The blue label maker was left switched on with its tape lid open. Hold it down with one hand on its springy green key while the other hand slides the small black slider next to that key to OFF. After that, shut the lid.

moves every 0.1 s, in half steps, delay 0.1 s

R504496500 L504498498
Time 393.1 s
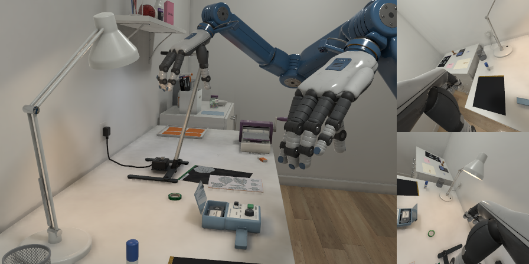C512 R494527557500600499419499441136t521485675i530648677m506649678r482650673l460647646e603513625 L560544417500600500581500559136t521515675i530352677m506351678r482350673l460353646e659564410

Lt510495502i500495498m500499500
L503498501t552463501i502479490m500487498r500495499l500499499
R502498499 Lt581420481i505460476m500467494r498483494l496494496
Lt570385452i507452466m500451483r495459479l491486490
Lt513379434i506466473m501450471r494454471l485474478
Lt475414448m501474482r496473481l487477479
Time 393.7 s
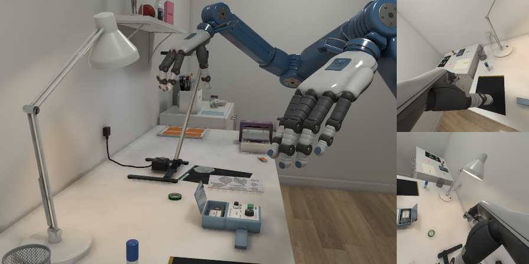C512 R494527557500600499419500441136t521485675i530648677m506649678r482650673l460647646e603513625 L560544417500600500581500559088t612417645i535309652m506307666r479319659l455347642e659564410

Lt473459475i501494493m500486487r498486487l492486486
Lt487489494i501495494m500496496r499493493
Lt498508510i502506505m500537523r500511509l499502501
Lt489517520i503524518m501618521r504584531l503536520
Lt477525523i504527519m501650463r509641493l516595509
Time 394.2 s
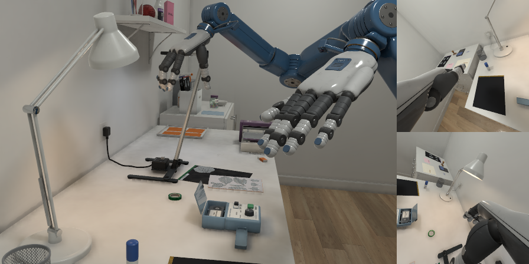C512 R494527557500600499419500441136t521485675i530648677m506649678r482650673l460647646e603513625 L560544417500600500581500559029t582360614i538309651m506310667r476306650l445334631e659564410

Lt466523516i503526515m501607420r509625432l523610460
Lt474516508i501516508m501537426r506561415l515571432
Lt486508502i499512506l510521448
Lt496504501m500499490l504499478
Lt500502500r500499496l502499493
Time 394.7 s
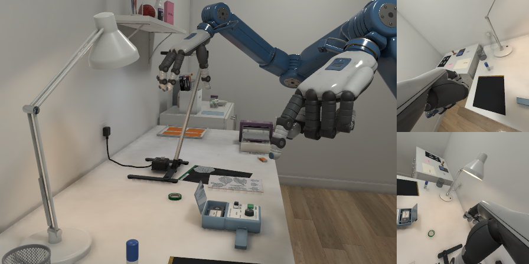C512 R494527557500600499419500441136t521485675i530648677m506649678r482650673l460647646e603513625 L560544417500600500581500559000t546387635i541342672m508444593r486447586l468448584e659564410

Rt510505502i500505498m500501500 Lt501502500i500501500l500498496
Rt552537501i502521490m500513498r500506498l500501499 Lt500501499m500500499l500499498
Rt582580481i505540476m500532493r498517494l496506496 Lt500500499l500500499
Rt570615452i507548466m500548483r495541479l491514490
Rt513621434i506534473m501551472r494541477l485526478
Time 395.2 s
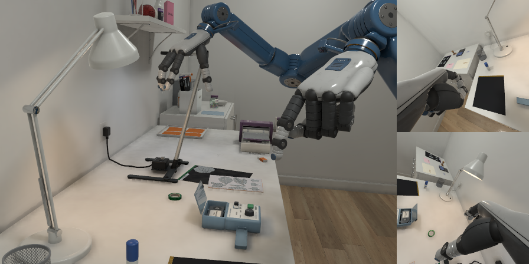C512 R494527557500600499419500441113t593539668i533675664m505673674r481662669l459647646e603513625 L560544417500600500581500559000t546389634i541344672m508443591r486446584l469446578e659564410

Rt474586448m501534475r495533475l487523479
Rt473541475i501506493m501513488r498513489l492514486
Rt487511494i501505494m500498501
Rt494495509i502494505m500461526r501482515l499498501
Rt489483519i503475518m500383521r505413529l503464520
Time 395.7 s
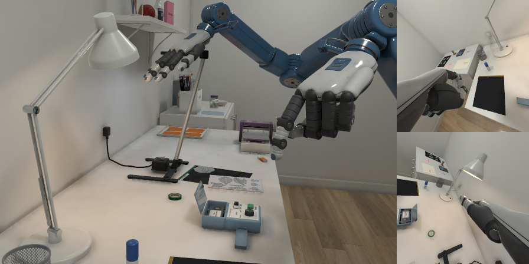C512 R494527557500600499419500441038t584644608i537697646m506711651r476702643l445670627e603513625 L560544417500600500581500559000t546389634i541344672m508443591r486446584l469447578e659564410

Rt478475523i504473519m501352463r509360487l516405509
Rt467474517i503474515m501394420r509380427l523390460
Rt476482510i501485508m501461430r505442419l515429432
Rt488496498i499488505l510479448
Rt499497500m500500490l504501478
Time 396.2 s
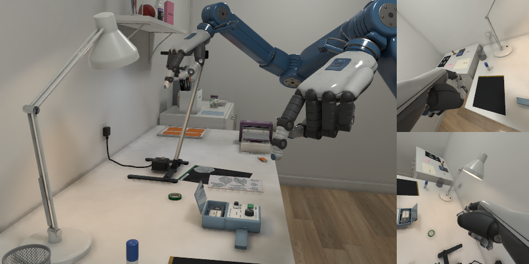C512 R494527557500600499419500441000t547613635i541661671m507556599r486552593l467552590e603513625 L560544417500600500581500559000t546389634i541344672m508443591r486446584l469447578e659564410

Rt500498500m500501493r500502493l502501492
R517508493t500496501r500500497l501501497 L507504512501504502500e504500485
R538524481499498503500r500500497l500501498 L513514536499512503500e513500459
R558542473497496503500t499499500r500501498 L520526557498518505500e519500437
R571554467497494503500t499500500r500501498 L524534570500522504500e521498434
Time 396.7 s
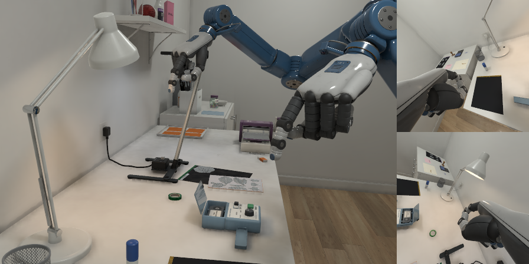C512 R498531555499600499420498440000t547611634i540656672m508557591r486552585l469553578e610519624 L562546422498600499584502554000t546389634i541344672m508443591r486446584l469447578e662564402

R575562463497494503500 L525540577502526504500e526506465
R575562461495494504500 L522540580502528506500e531516497
R573566462495494504500 L520544581502528506500e535522511
R571568463496494502500 L519546579502526506500e535518511
R568566461496496502500 L516546576502526506500
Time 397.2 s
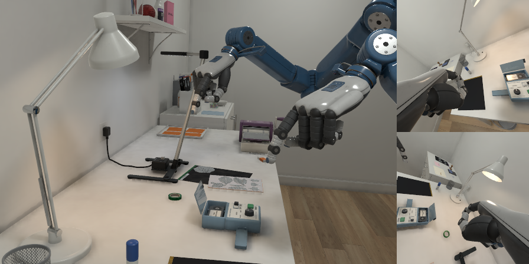C512 R518549544495600496423493436000t546611634i540656672m508557591r486553584l469554577e631532621 L567558444494600498594507532000t546389634i541344672m508443591r486446584l469447578e670568398

R568568461495496504500 L513548575502526506500
R566570460495494504500 L513552575502526506500
R564574461494494502500 L510556574502526506500
R561576460494494502500 L507558571501526508500
R558580462495494504500 L504562570501526508500
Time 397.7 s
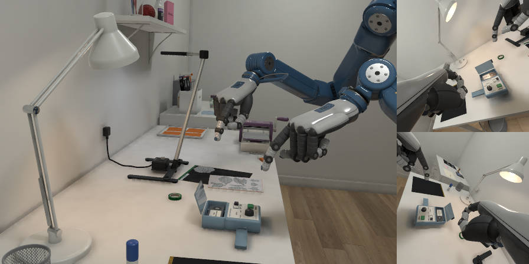C512 R535569534492599492427489433000t546611634i540656672m508557591r486553584l469554577e653540614 L569572464489599500599511508000t546389634i541344672m508443591r486446584l469447578e678571400

R551582462495494504500 L500568565502526506500e518506492
R543586464495494504500 L493572560502526506500
R531584467495496504500 L488574547503526507500
R518578472497496503500 L487572534503522507500
R508564479497496503500 L486562519502518506500
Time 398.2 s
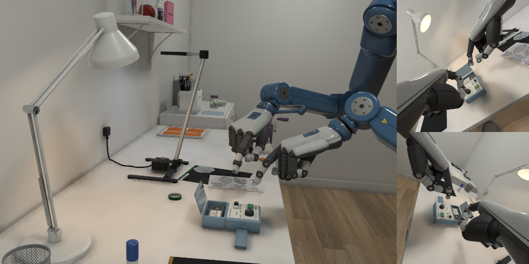C512 R546592524489599489431484430000t546611634i540656672m508557591r486553583l469554577e667546606 L566592480485599502598515484000t546389634i541344672m508443591r486446584l469447578e680572399

R501548487e505514482 L485548506502512506500
R498528494e502510488 L491528500504508505500
Re498504496 L499510498
hold
L502498499
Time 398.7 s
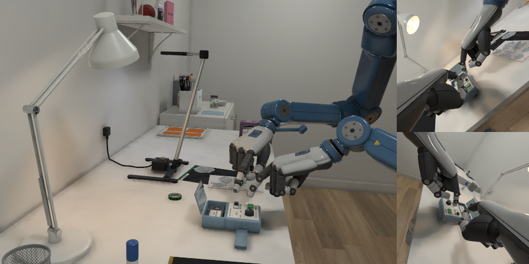C512 R546601521488599488432483429000t546611634i540656672m508557591r486553583l469554577e668548603 L564601482483599504596517476000t546389634i541344672m508443591r486446584l469447578e681571396

R502498499
hold
hold
R504496498 L504496498
hold
hold
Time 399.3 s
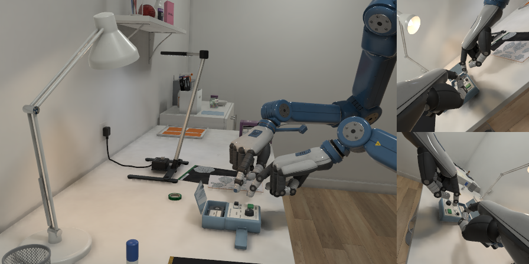C512 R546601521488599488432483429000t546611634i540656672m508557591r486553583l469554577e668548603 L564601482483598504596518476000t546389634i541344672m508443591r486446584l469447578e682571396

hold
R503506501498498501500 L506510504
R503516503 L509522507
R506520504 L509526507e504504505
R505520502 L506524504e501502502
R504518498 L503522501500500500500
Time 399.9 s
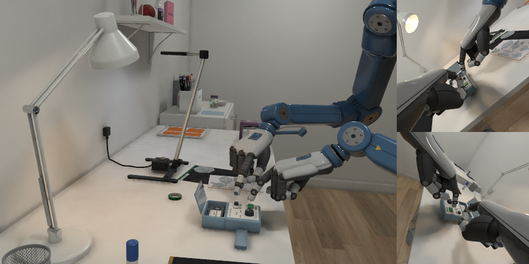C512 R546605521488598487432482428000t546611634i540656672m508557591r486553583l469554577e669548603 L565606483483598504596518476000t546389634i541344672m508443591r486446584l469447578e683572397

R504514498 L502520499
R501508497 L502514499
R501502497 L504510500
R501500493 L504510498
R500500489
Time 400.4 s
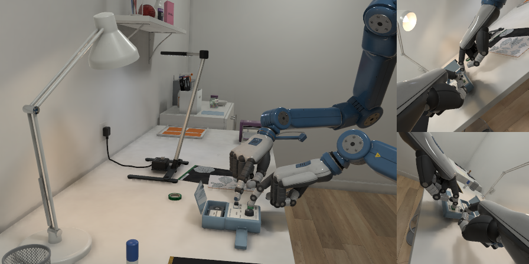C512 R546608521488598487432482429000t546611634i540656672m508557591r486553583l469554577e669549602 L565609484482598505595519476000t546389634i540343672m508443591r486446584l469447578e685573397

R499498487 Li501502501
R500498485
R501498482 Li500503501
R501498482i501502500 L503506501i500503501
R500496485
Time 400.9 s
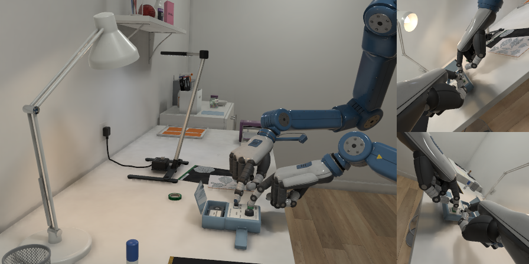C512 R546609517488598487432482429000t546611634i540655672m508557591r486553583l469554577e667552600 L565610483481598505595520477000t546389634i541343672m508443591r486446584l469447578e685573397

R499496487i502502500 Li500503502
R500496489
R501498493 Li500504502
R502498495i502503498
R502498495 Li501503501
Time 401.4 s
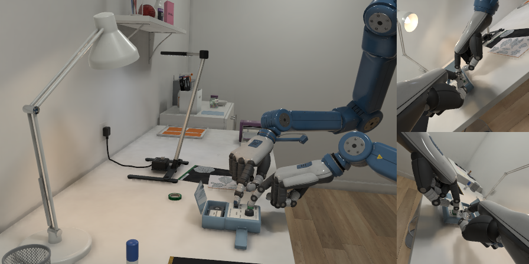C512 R545608515488598487432482429000t546611634i540653674m508557591r486553583l469554577e667553598 L565610484481598505595520477000t546389634i541343672m508443591r486446584l469447578e685573397

Ri502505498
Ri503506498 Li501503501
R504496498i503507497 L502504499i500504501
R500480504500496500500i503507497 L502494499
R494460511500494500500i503507497e480484524 L503478501
R475442517500490500500e452480536 L509458500
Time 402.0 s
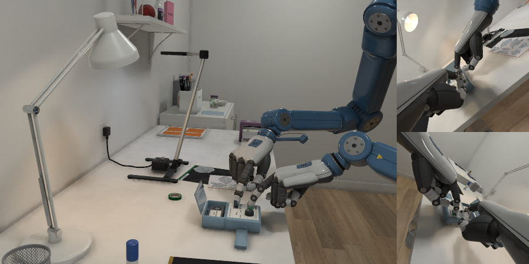C512 R545606515488598486433482428000t546611634i542658671m508557591r486553583l469554577e665551601 L565609483482598505595519477000t546389634i541344672m508443591r486446584l469447578e684573397

R453436518500488500500i499498501 L520442496
R428436516500486500500i498497502 L535436491i500498499
R413444516502486499500i498497502 L549436487i500497499e508496483
R403460518500486500500 L561442484e515498480
R401478517500486500500i500499500 L567450484e522500481
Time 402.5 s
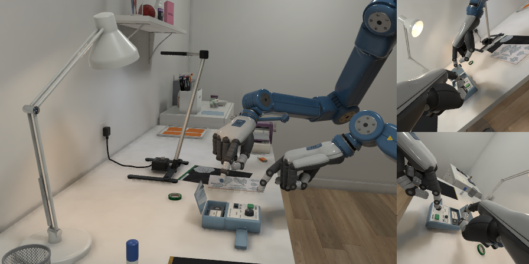C512 R527591520489598486442482420000t546611634i541657672m508557591r486553583l469554577e638545611 L573593481482598505595518477000t546389634i541345672m508443591r486446584l469447578e687572393

R407502517500486500500 L567458484e526502484
R419522515498486501500 L563466485e524502485
R458540509499490503500 L555474487e520500487
R499544503499494503500 L547478488
R531532497 L530486494
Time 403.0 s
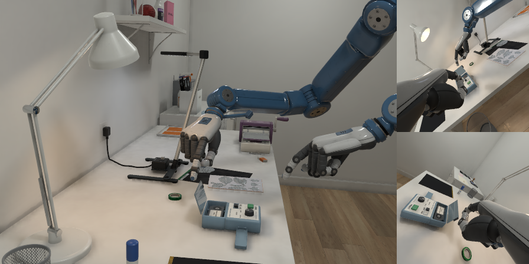C512 R507596523493598484452483414000t546611634i541656672m508557591r486553583l469554577e621542610 L589584478482598505595518477000t546389634i541344672m508443591r486446584l469447578e696573388

R547514493501500502500 L514494498
R553504492
R553500492
R553506492
R549514492
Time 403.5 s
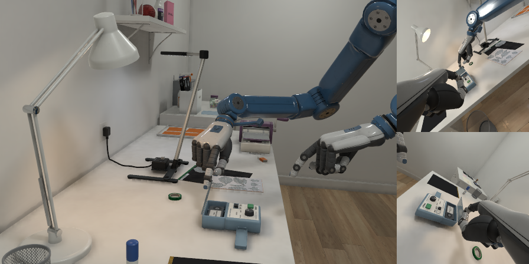C512 R520599521491598484453482414000t546611634i541656672m508557591r486553583l469554577e633543611 L592583477483598504596517476000t546389634i541344672m508443591r486446584l469447578e696573388

R542522492
R533526495
R524526496e519512489
R516522497
R510516498
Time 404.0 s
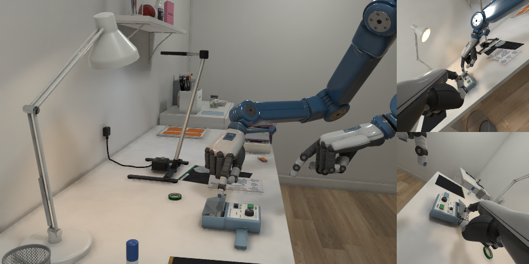C512 R529606520492598484453482414000t546611634i541656672m508557591r486553583l469554577e640546610 L592583477483598504596517476000t546389634i541344672m508443591r486446584l469447578e696573388

R508512499
hold
R503500501
hold
hold
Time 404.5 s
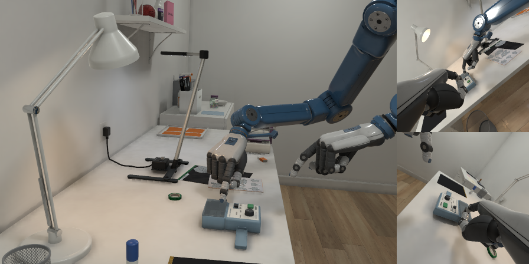C512 R529609520492598484453482414000t546611634i541657672m508557591r486553583l469554577e641546609 L592583477483598504596517476000t546389634i541344672m508443591r486446584l469447578e696573388

R502486499
R502472499i500498501
R503456503i500499500
R508444509
R517436523
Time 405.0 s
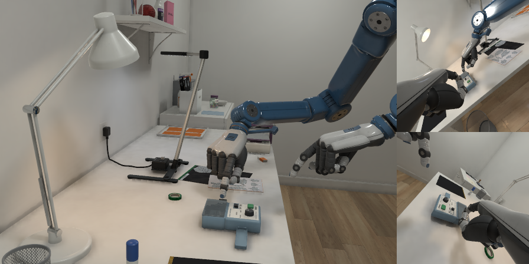C512 R530602521491598484453482414000t546611634i541655672m508557591r486553583l469554577e641543612 L591583477483598504596517476000t546389634i541344672m508443591r486446584l469447578e696573388

R522434536
R528440544
R529450546
R526460545
R523470538
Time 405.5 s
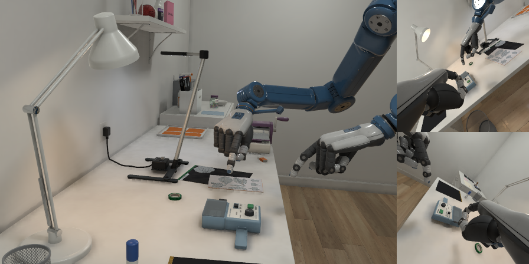C512 R536586532491598484453482414000t546611634i541656672m508557591r486553583l469554577e650535619 L592583477483598504596517476000t546389634i541344672m508443591r486446584l469447578e696573388

R513484520
R505494507
hold
hold
hold
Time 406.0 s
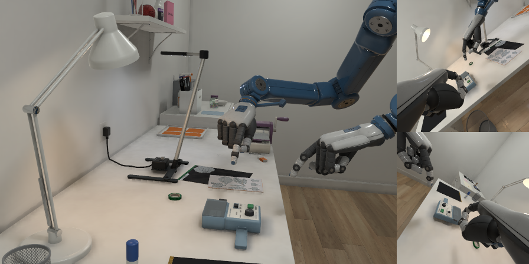C512 R538584536492598484453482414000t546611634i541656672m508557591r486553583l469554577e652533620 L591583477483598504596517476000t546389634i541344672m508443591r486446584l469447578e696573388

L504498498
hold
R504498500 L504498498
hold
hold
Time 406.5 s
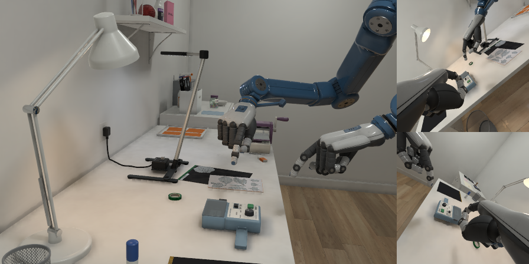C512 R538584536492598484453482414000t546611634i541656672m508557591r486553583l469554577e652533620 L592583477483598504596517476000t546389634i541344672m508443591r486446584l469447578e696573388

hold
hold
hold
hold
hold
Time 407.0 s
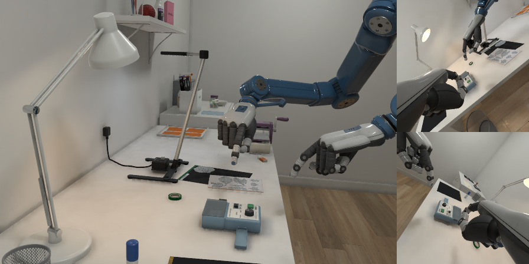C512 R538584536492598484453482414000t546611634i541656672m508557591r486553583l469554577e652533620 L592583477483598504596517476000t546389634i541344672m508443591r486446584l469447578e696573388

hold
hold
hold
hold
hold
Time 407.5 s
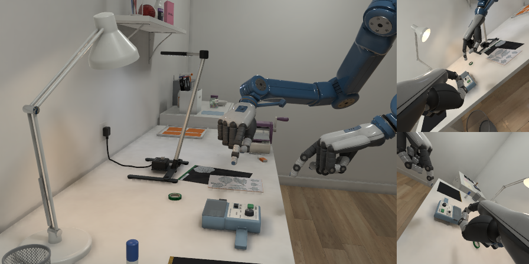C512 R538584536492598484453482414000t546611634i541656672m508557591r486553583l469554577e652533620 L592583477483598504596517476000t546389634i541344672m508443591r486446584l469447578e696573388

done
